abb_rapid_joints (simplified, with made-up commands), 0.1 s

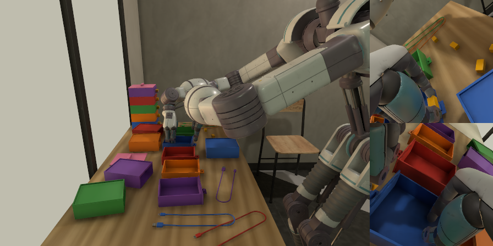R joints 66 45 -56 85 93 -66 -61, 695 -204 24, -2 1 -100, 9 100 0, 3, tips 21 41 153, 24 75 155, 9 54 93. L joints 87 22 -92 101 69 -44 -15, 573 -195 65, 12 -5 -99, 4 100 -4, 10, tips 22 -37 153, 24 -77 154, 9 -56 79. Torso joints 500. Base. Camera 591 970 509, 3 -95 -31, -100 -2 -3
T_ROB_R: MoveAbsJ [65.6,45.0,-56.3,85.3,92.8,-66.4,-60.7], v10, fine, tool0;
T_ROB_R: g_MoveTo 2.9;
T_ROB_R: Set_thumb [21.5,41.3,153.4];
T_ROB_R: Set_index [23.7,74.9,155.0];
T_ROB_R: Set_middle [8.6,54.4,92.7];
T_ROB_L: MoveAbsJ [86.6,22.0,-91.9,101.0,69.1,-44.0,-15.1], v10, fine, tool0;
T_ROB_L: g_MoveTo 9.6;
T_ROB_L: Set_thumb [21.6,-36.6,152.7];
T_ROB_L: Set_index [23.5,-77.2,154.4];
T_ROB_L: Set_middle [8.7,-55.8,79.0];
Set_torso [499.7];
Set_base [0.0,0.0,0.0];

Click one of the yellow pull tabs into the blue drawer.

T_ROB_R: MoveAbsJ [65.5,44.9,-56.5,85.1,92.4,-66.3,-60.7], v40, fine, tool0;
T_ROB_R: g_MoveTo 5.8;
T_ROB_R: Set_thumb [21.4,41.2,153.5];
T_ROB_R: Set_index [22.7,79.6,156.8];
T_ROB_R: Set_middle [8.5,54.5,93.1];
T_ROB_L: MoveAbsJ [85.5,21.5,-92.2,99.5,68.5,-43.1,-15.9], v150, fine, tool0;
T_ROB_L: g_MoveTo 0.0;
T_ROB_L: Set_thumb [29.5,-83.0,130.3];
T_ROB_L: Set_index [33.6,-31.1,129.7];
T_ROB_L: Set_middle [8.7,-55.1,79.6];
